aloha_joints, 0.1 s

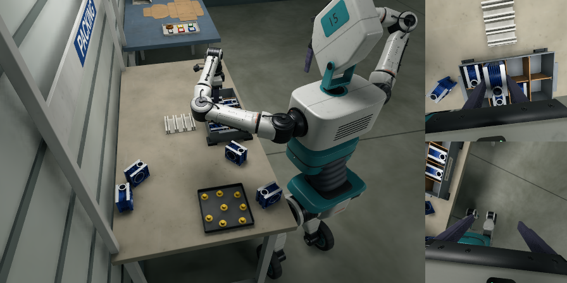R joints 150 41 -110 108 -42 98 -118, 330 -173 329, 0 0 -100, 0 -100 0, 128. L joints 94 49 -78 88 92 -105 -65, 504 291 158, 0 0 -100, 97 -25 0, 55. Torso joints 318. Base. Camera -564 810 1038, 65 -30 -70, -44 -90 -1
[1.633, 0.848, -1.360, 1.535, 1.603, -1.830, -1.132, 0.43, 2.614, 0.709, -1.923, 1.882, -0.738, 1.707, -2.054, 1.00, 0.318, 0.000, 0.000, 0.000]

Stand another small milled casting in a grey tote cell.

[1.619, 0.851, -1.363, 1.548, 1.593, -1.817, -1.125, 0.35, 2.614, 0.710, -1.923, 1.882, -0.739, 1.707, -2.054, 1.00, 0.318, 0.000, 0.000, 0.000]
